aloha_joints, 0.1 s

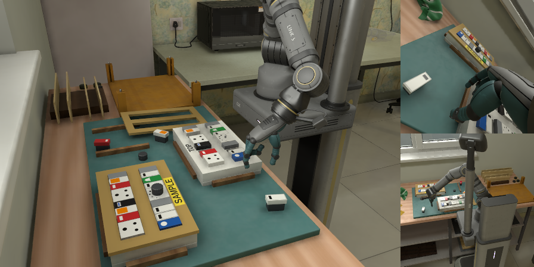R joints -37 33 36 106 -69 60 119, 321 366 895, 0 -1 -100, 99 -14 0, 33, tips 12 8 105, 13 71 106, 5 37 62. Torso joints 536. Base. Camera 681 949 1321, -30 -83 -46, -94 34 0
[-0.641, 0.571, 0.632, 1.853, -1.200, 1.055, 2.082, 0.41, 0.012, 0.008, 0.105, 0.013, 0.071, 0.106, 0.005, 0.037, 0.062, 0.536, 0.000, 0.000, 0.000]

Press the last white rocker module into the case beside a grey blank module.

[-0.802, 0.784, 0.600, 1.521, -1.177, 1.229, 2.090, 0.41, 0.013, 0.008, 0.104, 0.013, 0.071, 0.106, 0.005, 0.037, 0.062, 0.536, 0.000, 0.000, 0.000]
